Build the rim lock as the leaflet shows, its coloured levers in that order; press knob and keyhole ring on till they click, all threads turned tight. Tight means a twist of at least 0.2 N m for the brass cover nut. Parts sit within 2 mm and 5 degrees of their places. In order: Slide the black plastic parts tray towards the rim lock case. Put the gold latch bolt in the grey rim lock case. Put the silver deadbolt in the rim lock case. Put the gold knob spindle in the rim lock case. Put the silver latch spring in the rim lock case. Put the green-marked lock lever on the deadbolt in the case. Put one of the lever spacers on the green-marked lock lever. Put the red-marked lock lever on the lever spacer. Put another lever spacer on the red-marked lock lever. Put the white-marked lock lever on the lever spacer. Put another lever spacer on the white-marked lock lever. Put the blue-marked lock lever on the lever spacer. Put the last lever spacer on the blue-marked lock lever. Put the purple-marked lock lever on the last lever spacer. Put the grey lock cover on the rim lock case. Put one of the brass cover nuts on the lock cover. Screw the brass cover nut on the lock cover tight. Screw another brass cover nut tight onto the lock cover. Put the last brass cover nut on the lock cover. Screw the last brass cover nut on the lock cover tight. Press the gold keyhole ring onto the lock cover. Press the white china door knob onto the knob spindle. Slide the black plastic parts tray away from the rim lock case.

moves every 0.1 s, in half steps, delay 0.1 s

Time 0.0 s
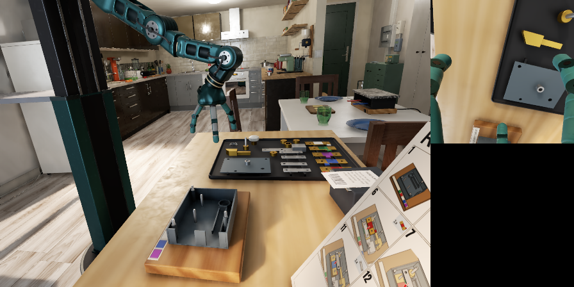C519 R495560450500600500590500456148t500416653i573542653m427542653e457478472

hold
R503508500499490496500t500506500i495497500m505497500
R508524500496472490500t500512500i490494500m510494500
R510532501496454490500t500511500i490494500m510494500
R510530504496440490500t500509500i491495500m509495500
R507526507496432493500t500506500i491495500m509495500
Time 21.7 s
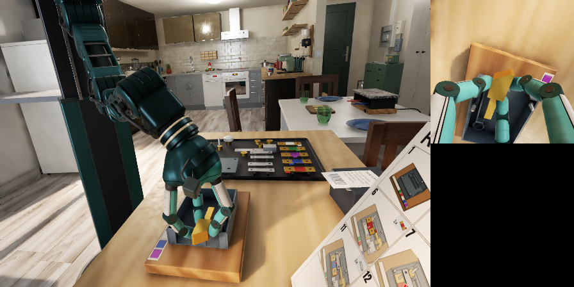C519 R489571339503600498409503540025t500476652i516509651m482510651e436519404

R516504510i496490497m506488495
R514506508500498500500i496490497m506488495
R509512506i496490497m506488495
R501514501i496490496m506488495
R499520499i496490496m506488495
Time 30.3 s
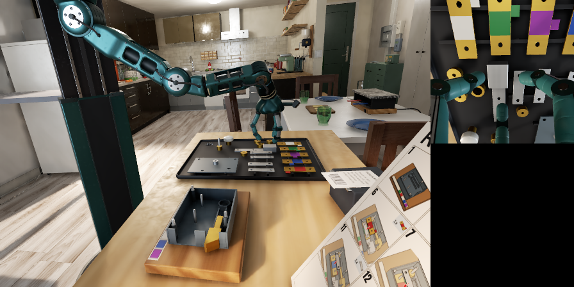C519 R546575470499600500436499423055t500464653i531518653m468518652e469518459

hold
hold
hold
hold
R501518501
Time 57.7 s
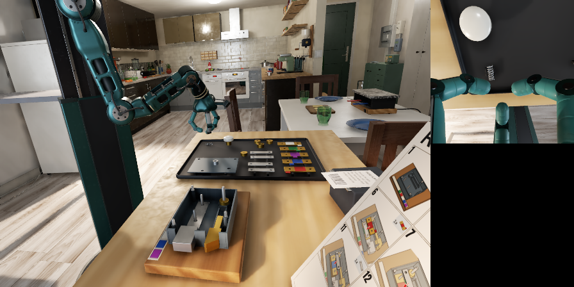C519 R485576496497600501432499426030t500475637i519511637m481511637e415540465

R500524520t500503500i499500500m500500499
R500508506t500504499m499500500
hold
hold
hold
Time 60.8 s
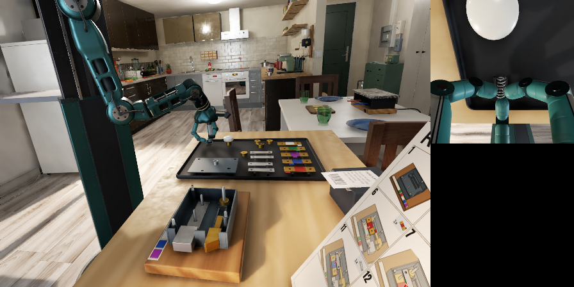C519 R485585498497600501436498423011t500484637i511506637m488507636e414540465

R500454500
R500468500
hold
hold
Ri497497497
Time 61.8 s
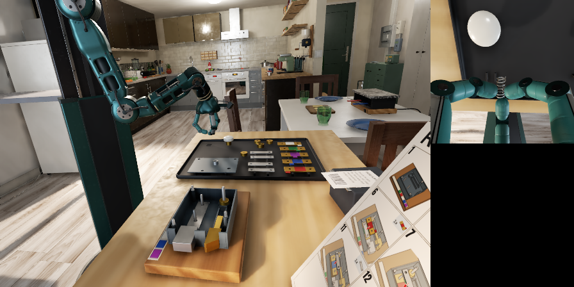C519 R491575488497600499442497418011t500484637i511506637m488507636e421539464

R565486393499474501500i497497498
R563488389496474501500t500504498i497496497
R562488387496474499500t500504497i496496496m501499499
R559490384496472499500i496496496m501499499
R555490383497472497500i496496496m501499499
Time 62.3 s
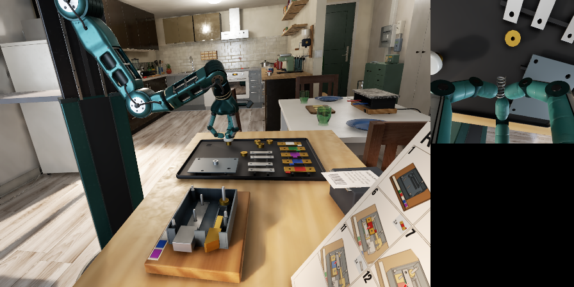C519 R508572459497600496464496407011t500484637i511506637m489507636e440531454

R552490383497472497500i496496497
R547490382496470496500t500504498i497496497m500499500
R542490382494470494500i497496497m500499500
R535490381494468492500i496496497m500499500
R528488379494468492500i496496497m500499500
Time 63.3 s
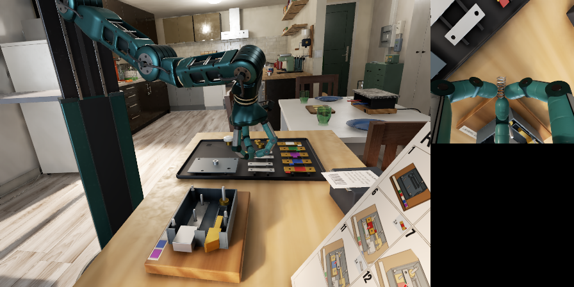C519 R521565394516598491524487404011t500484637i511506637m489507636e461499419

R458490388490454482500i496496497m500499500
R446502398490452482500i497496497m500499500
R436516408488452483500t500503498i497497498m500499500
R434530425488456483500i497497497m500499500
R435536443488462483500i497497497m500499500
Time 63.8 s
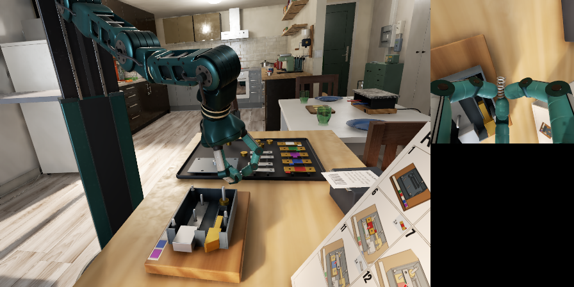C519 R507567368536593493557472423011t500484637i511506637m489507636e452497406

R446536461488470486500i497497497m500499500
R459532477490478490500i497497498m500499500
R477520489494488494500i497497498m500499500
Ri497497498m500499500
Ri497497498m500499500
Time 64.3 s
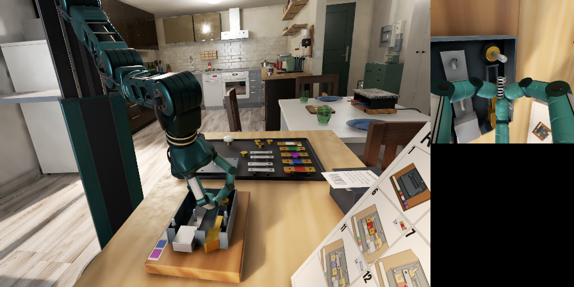C519 R497574362545589494567462436011t500484637i511506637m488507636e443505405

Ri497497497m500499500
Ri497497497m500499500
R504508499499500499500i497497497m500499500
R506514497500498497500i497497498m500499500
R503518500i497497498m500499500
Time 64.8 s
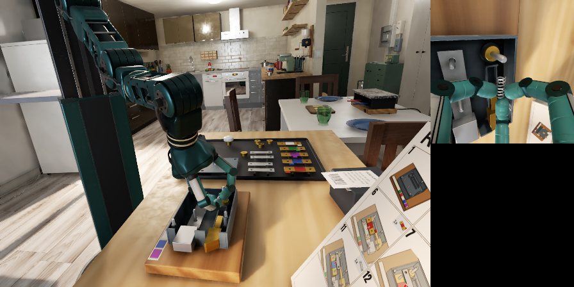C519 R498575362545589494567462436011t500484637i511506637m488507637e444503405

R500518500i497497498m500499500
R500520500i497497498m500499500
R500516500i497497498m500499500
R500512500i497497498m500499500
R500508500i498498498m500499500
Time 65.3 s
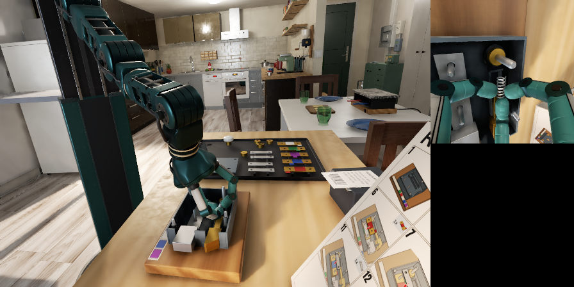C519 R498580362545589494567462436011t500484637i511506637m488507637e446499403

R500504500t500501500i499499500
Rt500499500i501500500m499500500
Rt500498500i501501500m499501500
Rt500497500i502501500m498501500
Rt500496500i505503500m496503500
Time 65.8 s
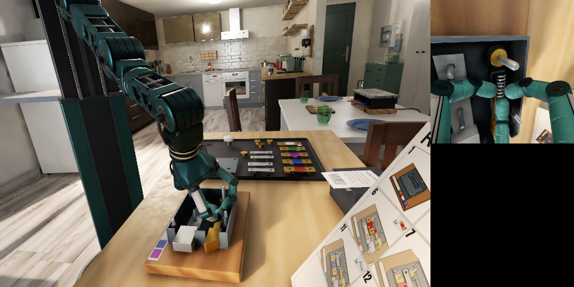C519 R498580362545589494567462436014t500482637i512507637m487507637e446499402

Rt500499500
hold
R500498500i502501500
R500486500
R500472500
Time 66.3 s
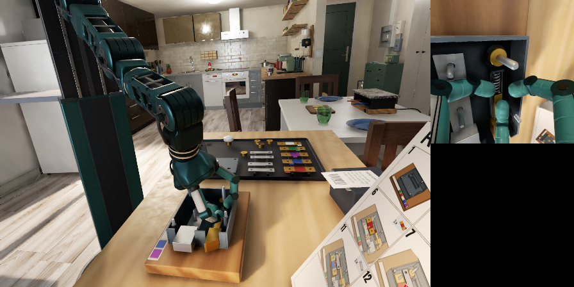C519 R498579362545589494567462436021t500481637i516509637m484509637e445500403

R500452500i500500499
R500440500t500500499
R500458500
hold
R500500500
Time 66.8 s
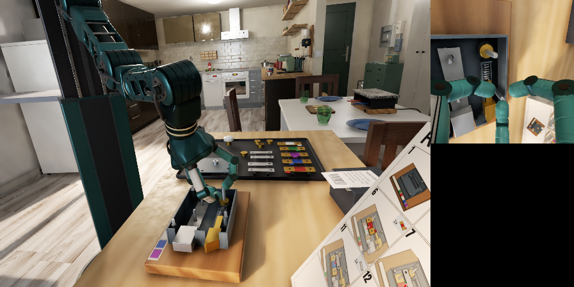C519 R498569362545589494567462436021t500481636i516509636m484509637e443505406

hold
R501498499500498500500t500497500i503502500m497502499
R500492492497488503500t500492500i507504500m492504499
R497484483494474509500t500488501i510506500m490506500
R487474473490460513500
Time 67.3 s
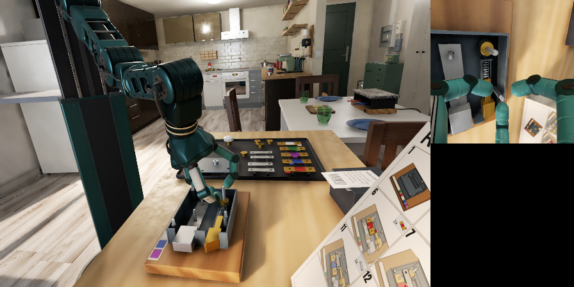C519 R498567359542590498576463447039t500471637i524514636m476514636e445500403

R477464466486450517500t500495500
R465462461483442517500
R460462458485440519500
R454464456485440519500
R454464453485438519500
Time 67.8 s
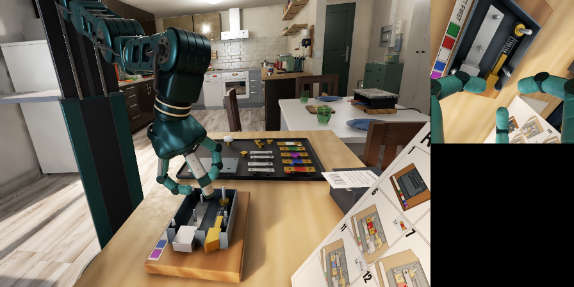C519 R489558350529596503596471493046t500468636i527515636m473515637e449488398

R452470451485438519500
R454470450488438519500
R454474450488440519500
R455474451488442519500
R461480457492448517500
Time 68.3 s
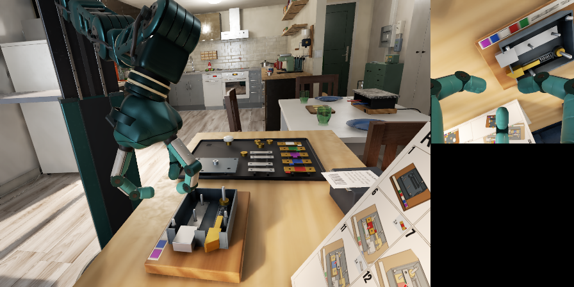C519 R476551337511599503587489549046t500468636i527516636m473515637e446489397

R468484464492454514500
R475488471493462513500
R480492478495472511500
R490494487496486504500
R497498497499496501500
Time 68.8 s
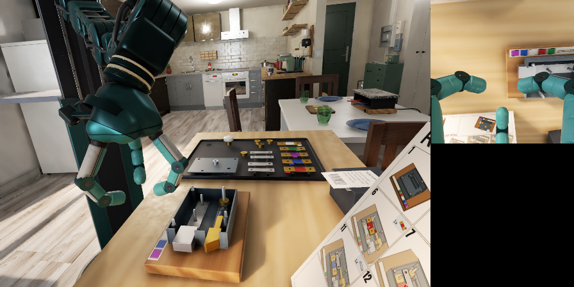C519 R469547329500600500568500573046t500468636i527516636m473515637e444492397

hold
hold
R500502500 B500500501
B498500508
R500500500 B493500522
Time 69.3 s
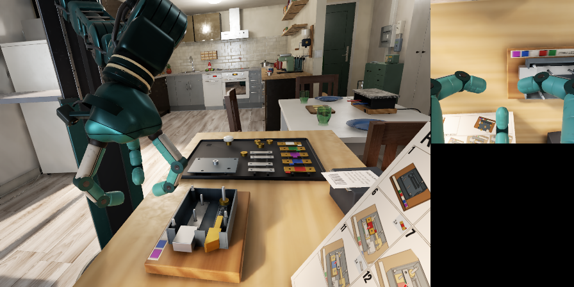C519 R470548330499600500568500573046t500468636i527516636m473515637e444492397

R503498503 B488500538
B484499552
R502496507499498499500 B481499563
R501498504 B479499570
B478498573
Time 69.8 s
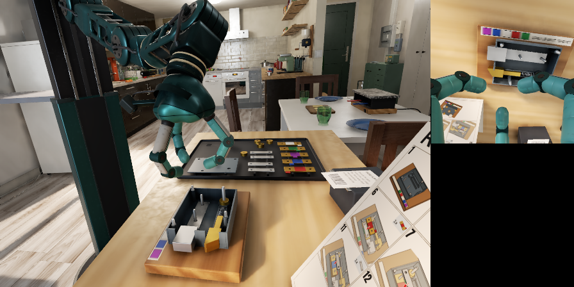C519 R492547355500600500552500585046t500468636i527516636m473515637e453492416

B478498573
R500500500 B479499568
B482499559
R499500499 B485499550
B489499536
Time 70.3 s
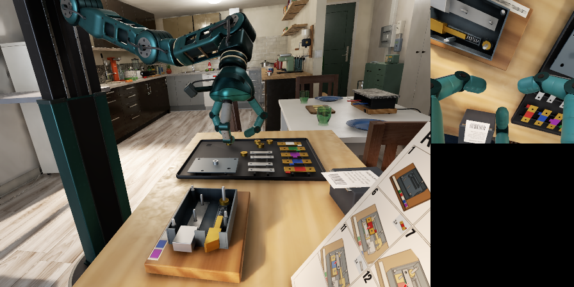C519 R511547391500600500530500595046t500468636i527516636m473515637e459492441

B494500520
R500502494 B499500509
R500502494 B504500512
B508500526
B512500543
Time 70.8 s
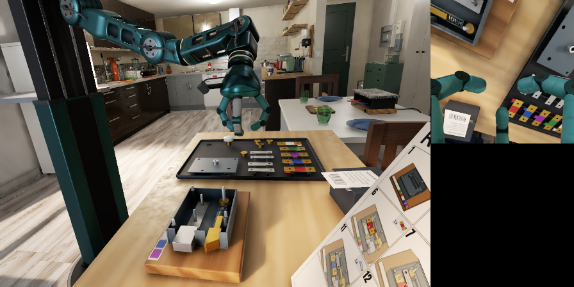C519 R517547400500600500523500597046t500468636i527516636m473515637e462492447

R504502504 B516501556
B520501566
R504500504 B521501571
B521501573
B521501572
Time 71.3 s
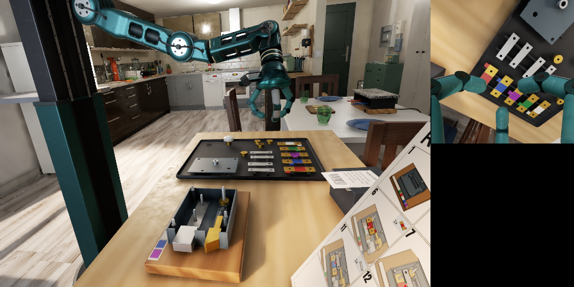C519 R544548434500600500500500600046t500468636i527516636m473515637e480492466

B520501568
B517501559
B514500547
R497498497 B510500532
B505500517
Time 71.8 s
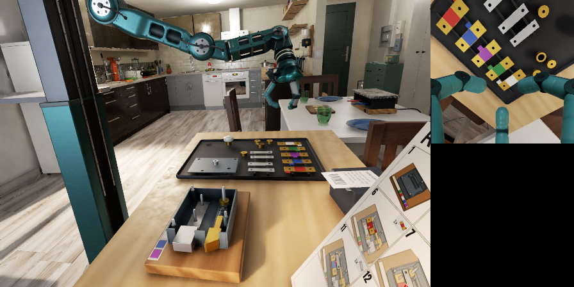C519 R560548466500600500480500598046t500468636i527516636m473515637e490492484

R497500494
R496498496
hold
R500500500
hold
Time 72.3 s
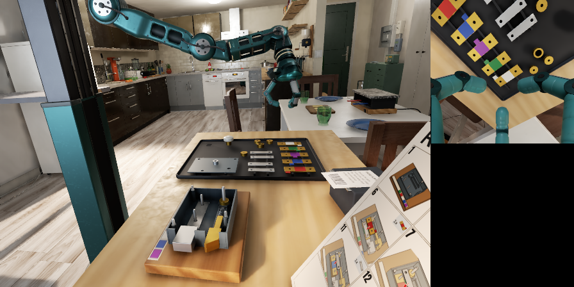C519 R560547466500600500479500598046t500468636i527516636m473515637e490493485

hold
hold
hold
R500500500
R500508500e500508500
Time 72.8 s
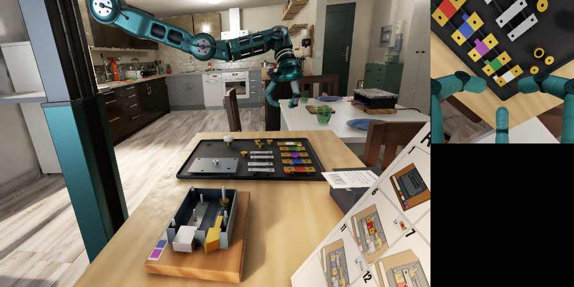C519 R560547466500600500479500598046t500468636i527516636m473515637e490492485

R500522500e500524500
R500538500e500538500
R500548500e500544500
R500552500e500544500
R500550500e500542500
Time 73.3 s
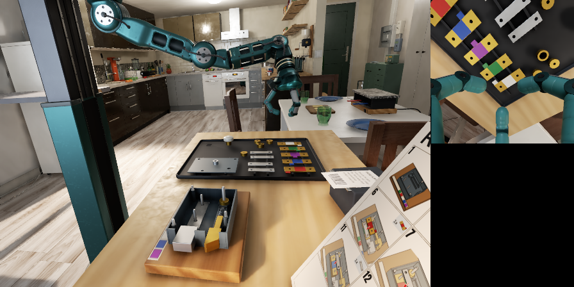C519 R560558466500600500479500598046t500468636i527516636m473515637e490502485

R500544500e500542500
R500540500e500542500
R500540500e500542500
R500542500e500542500
R500538500e500540500
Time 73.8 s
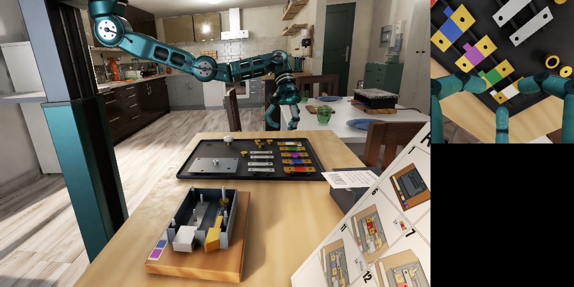C519 R560569466500600500479500598046t500468636i527516636m473515637e490513485

R500536500e500538500
R500538500e500538500
R500536500e500538500
R500526500e500538500
R500512500e500526500
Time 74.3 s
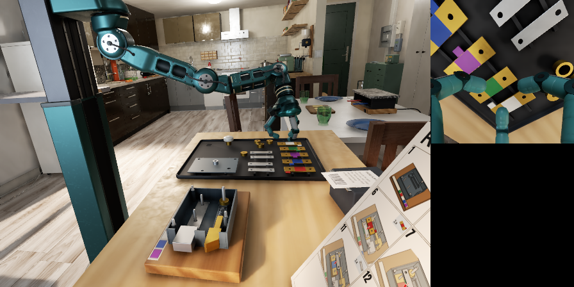C519 R560579466500600500479500598046t500468636i527516636m473515637e490523485

hold
hold
hold
hold
R499522504
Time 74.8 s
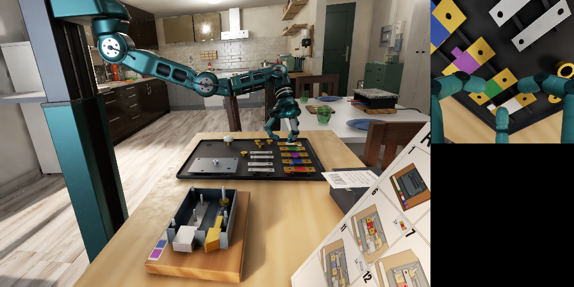C519 R560579466500600500479500598046t500468636i527516636m473515637e490524485

R496542507
R497544506
R500532503
R500522500
R500514500
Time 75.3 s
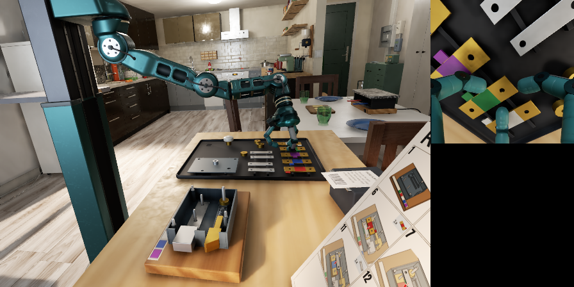C519 R560588467500600500479500598046t500468636i527516636m473515637e490525485

R500508500
hold
hold
Rt500502501i498499500m503499500
Rt500504501i496498500m504497500
hold
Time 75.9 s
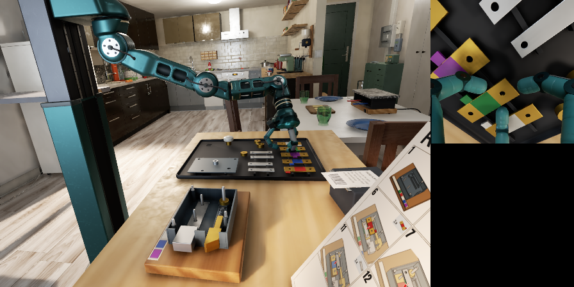C519 R560588467500600500479500598041t500471636i525515636m475514637e490524485

Rt500505500i496498500m505497500
Ri496498500m505497500
Rt500498500i496498500m500500499
Rt500498500i496498500m500500499
Rt500502499i497498499m504497498
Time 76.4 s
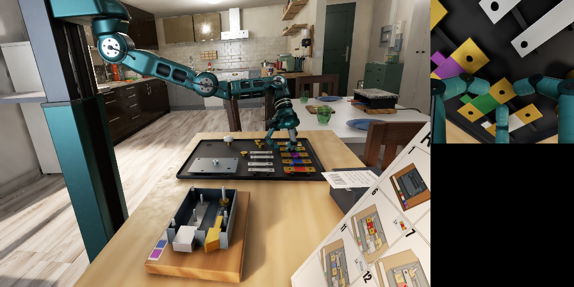C519 R560588467500600500479500598034t500472636i520512636m478513636e490525485

Rt500504499i497498498m506497498
R500496500
R500488500
R500478500t500504498i497498498m506497497
R500468500t500505498m507496497
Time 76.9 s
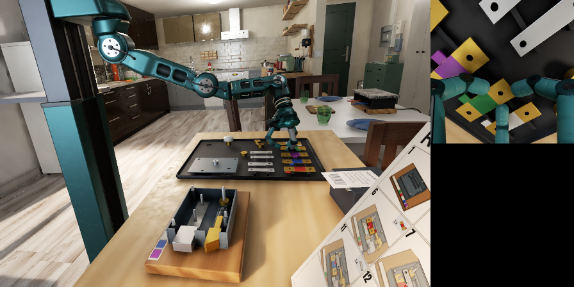C519 R560586467500600500479500598032t500473636i519511636m479512637e490525485

R499456499t500505497i496497497m507496496
R499452499
R500468500t500507496i495497497m509495495
R500488500i494496497
Ri493496496m510494494
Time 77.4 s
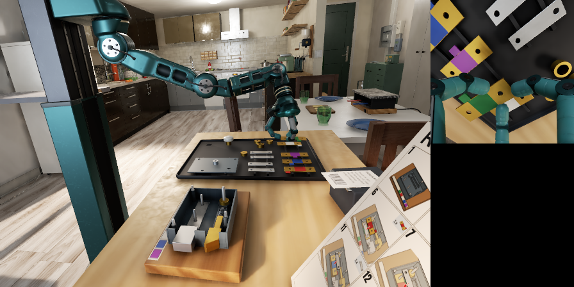C519 R560578467500600500479500598032t500473637i519511635m479512636e490525485

Rt500508495
R500500497500502500500t500509495i492495495m511494493
R500496489501518496500
R501492479506536491500t500510494i491494495m512493493
R501492465510550487500t500511493i491494494m513493492
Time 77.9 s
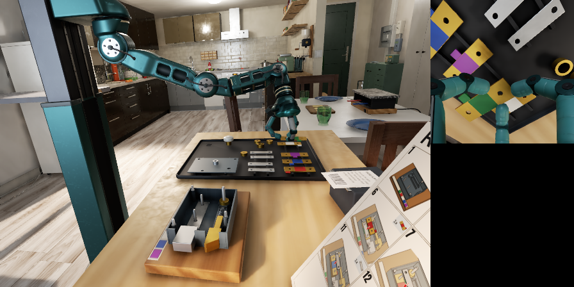C519 R560577465503600501492499600032t500473637i519511635m480512636e490524484

R499494455510560484500
R499494446511568483500t500512492i489493493m514492491
R498494442512570484500
R496494438512570484500
R495496436512570484500
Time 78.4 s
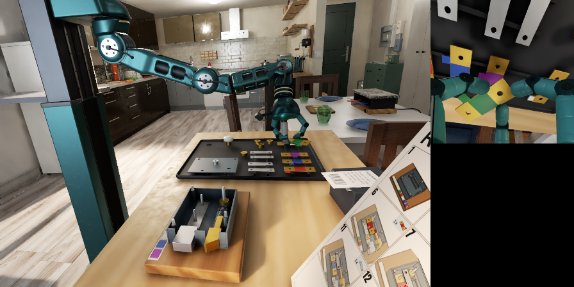C519 R560576451520598505549486586031t500473637i519511636m480512636e491519474

R495494434510570484500
R493496432511570486500
R492496431512570484500i490493493
R489494428512570484500
R486492428511570486500
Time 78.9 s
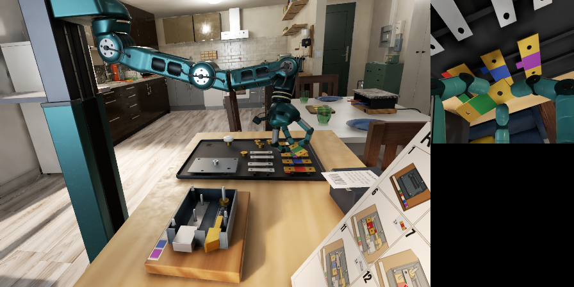C519 R558575432535593497587468537031t500473637i519511636m480512636e490515461

R485490427511570486500i490493494
R482490427511572486500
R478492428513570487500
R475490428513570487500t500513492i490493494
R472488428514570488500i490493494m513492492
